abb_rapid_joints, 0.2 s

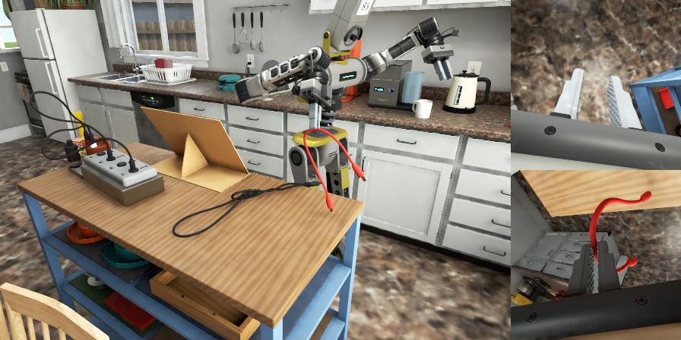R joints 74 89 -49 108 66 -99 -1, 404 -533 1185, 37 -42 -83, -11 86 -49, 7. L joints 134 45 -104 113 -82 74 54, 460 137 1251, 54 -13 -83, -24 -97 0, 29. Torso joints 481. Base. Camera 1032 -1242 1471, -72 56 -41, 62 78 -3
T_ROB_R: MoveAbsJ [74.1,89.0,-49.5,108.1,65.7,-98.5,-0.9], vmax, fine, tool0;
T_ROB_R: g_MoveTo 6.5;
T_ROB_L: MoveAbsJ [134.5,44.9,-104.3,113.0,-81.9,74.1,54.1], vmax, fine, tool0;
T_ROB_L: g_MoveTo 28.8;
Set_torso [480.5];
Set_base [0.0,0.0,0.0];

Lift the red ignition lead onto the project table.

T_ROB_R: MoveAbsJ [74.2,89.0,-49.5,108.1,65.7,-98.5,-0.9], vmax, fine, tool0;
T_ROB_R: g_MoveTo 0.0;
Set_base [-0.2,0.0,0.0];
